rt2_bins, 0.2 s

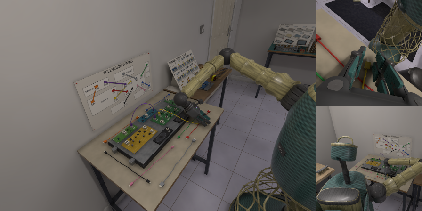R 486 -302 32, -72 -2 -70, -3 100 0, 27. Base. Camera 584 549 718, 20 -81 -55, -98 -20 -7

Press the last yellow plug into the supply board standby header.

0 128 129 127 128 128 128 193 128 128 128
